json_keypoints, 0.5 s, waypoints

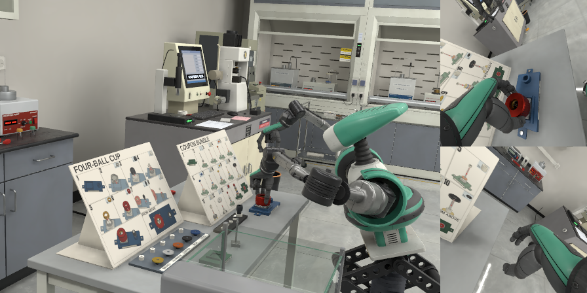R 482 -289 173, 1 1 -100, 94 -35 0, 50, tips 15 14 125, 24 80 126, 6 80 126, -10 40 66, -21 39 60. L 479 27 52, 2 1 -100, -35 93 0, 50, tips 18 -14 124, 25 -80 126, 6 -78 125, -10 -43 56, -22 -42 51. Base. Camera 432 1821 612, 12 -97 -20, -99 -14 7
{"right": {"points": [481.3, -290.1, 292.6, 449.1, -276.8, 172.5, 514.9, -301.3, 172.7], "thumb": [14.7, 14.4, 124.7], "index": [24.1, 79.8, 126.0], "middle": [6.0, 79.5, 125.5], "ring": [-9.8, 40.2, 65.7], "little": [-21.3, 38.8, 59.6]}, "left": {"points": [476.6, 25.4, 172.1, 466.7, 59.3, 52.2, 491.4, -5.9, 52.0], "thumb": [17.8, -14.3, 124.3], "index": [24.6, -79.7, 125.7], "middle": [6.4, -78.5, 125.2], "ring": [-10.1, -43.0, 55.6], "little": [-21.9, -41.8, 51.1]}, "base": [0.0, 0.0, 0.000]}

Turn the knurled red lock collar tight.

{"right": {"points": [481.6, -288.3, 292.1, 449.3, -275.2, 172.0, 515.1, -299.8, 172.2], "thumb": [14.7, 14.1, 124.7], "index": [24.1, 79.1, 126.0], "middle": [6.0, 79.6, 125.5], "ring": [-9.9, 40.3, 65.5], "little": [-21.3, 38.8, 58.6]}, "left": {"points": [479.0, 27.9, 168.5, 497.0, 49.6, 48.7, 462.7, 6.6, 48.4], "thumb": [16.7, -46.6, 116.3], "index": [22.5, -60.6, 122.5], "middle": [5.5, -60.4, 120.9], "ring": [-10.2, -43.3, 55.4], "little": [-21.1, -40.9, 51.7]}, "base": [0.3, 0.4, 0.000]}
